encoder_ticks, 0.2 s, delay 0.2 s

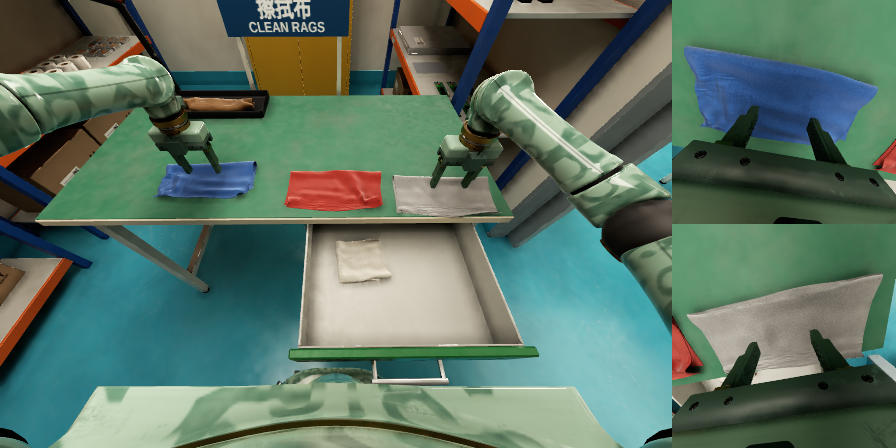R joints 74 39 -55 80 111 -127 77, 585 -289 848, 0 0 -100, 0 -100 0, 70. L joints 107 37 -115 56 132 -88 43, 637 357 848, 0 0 -100, 1 -100 0, 68. Torso joints 241. Base. Head 0 56. Camera 180 0 1262, 56 0 -83, 0 -100 0
2887,2491,1427,2963,3307,603,2924,70,3265,2469,741,2688,3550,1044,2532,68,241,0,0,2048,2048,2686

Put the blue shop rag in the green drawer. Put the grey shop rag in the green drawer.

2887,2490,1427,2962,3307,603,2924,70,3255,2461,745,2662,3543,1048,2516,71,241,0,0,2048,2049,2686
